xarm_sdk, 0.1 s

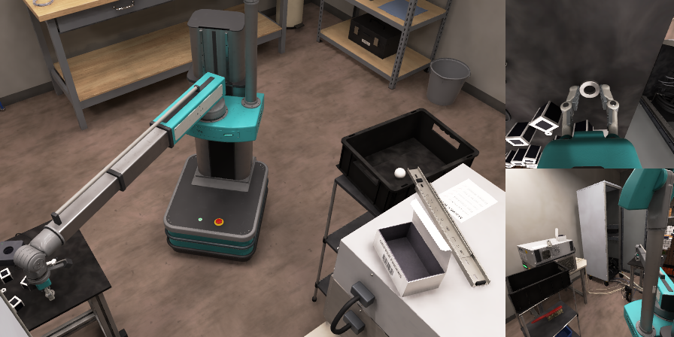R 986 -329 13, 0 1 -100, 70 71 1, 30. Camera 1704 475 1433, -70 -12 -70, -17 99 0
arm.set_servo_cartesian([986.5, -329.3, 12.6, 179.7, -0.6, 135.4])
arm.set_gripper_position(366)

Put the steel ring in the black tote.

arm.set_servo_cartesian([986.4, -329.4, 12.4, 179.6, -0.6, 135.4])
arm.set_gripper_position(294)
